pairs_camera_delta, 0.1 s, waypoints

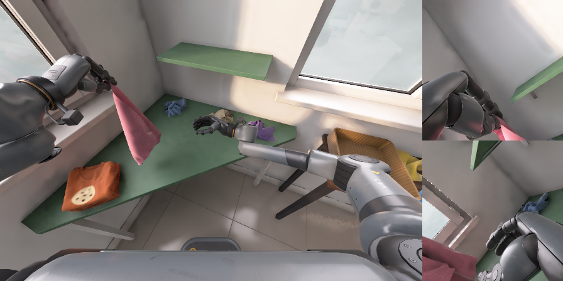R -60 -55 622, -93 32 -16, -35 -72 60, 36, tips 17 21 123, 26 73 125, 6 73 125, -15 73 121. L -287 -161 398, 11 -9 99, -11 99 10, 0, tips 16 -43 123, 24 -52 125, 6 -49 126, -13 -47 121. Base. Head 0 50. Camera 1406, 0 -64 -77

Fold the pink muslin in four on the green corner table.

R: position x=+0 y=+0 z=+0 rotation rx=+0.1 ry=+0.1 rz=+0.0 grip=+1 thumb thumb_x=+0 thumb_y=+0 thumb_z=+1 index index_x=+0 index_y=+0 index_z=+0 middle middle_x=+0 middle_y=+0 middle_z=+0 ring ring_x=+0 ring_y=+0 ring_z=+0 | L: position x=-1 y=+0 z=-1 rotation rx=-0.2 ry=+0.4 rz=+0.7 thumb thumb_x=+4 thumb_y=-28 thumb_z=-14 index index_x=-1 index_y=+18 index_z=-8 middle middle_x=+0 middle_y=+11 middle_z=-6 ring ring_x=+0 ring_y=+0 ring_z=+0 | base forward=-1 left=+0 turn_left=+0.0 | head pan=+0.3 tilt=-0.1
